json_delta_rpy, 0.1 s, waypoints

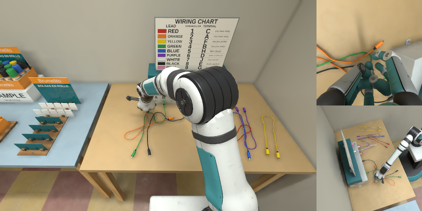R 643 259 901, 35 6 -93, 45 -89 11, 23, tips 0 24 107, 23 -8 146, 14 19 147, 5 -9 127, 23 9 80. Base. Head 0 45. Camera 24 188 1557, 71 0 -71, 0 -100 0

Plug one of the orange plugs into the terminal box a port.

{"arm": {"position": {"x": 11.8, "y": 0.2, "z": 0.3}, "rotation": {"roll": 0.5, "pitch": -1.1, "yaw": -3.8}, "grip": 0.20, "thumb": {"thumb_x": 0.0, "thumb_y": 3.9, "thumb_z": -7.1}, "index": {"index_x": 0.3, "index_y": -0.3, "index_z": -0.8}, "middle": {"middle_x": 0.0, "middle_y": -0.1, "middle_z": 0.0}, "ring": {"ring_x": 6.8, "ring_y": -7.0, "ring_z": -11.7}, "little": {"little_x": -2.0, "little_y": -2.8, "little_z": 13.1}}, "head": {"pan": -0.5, "tilt": 0.4}}
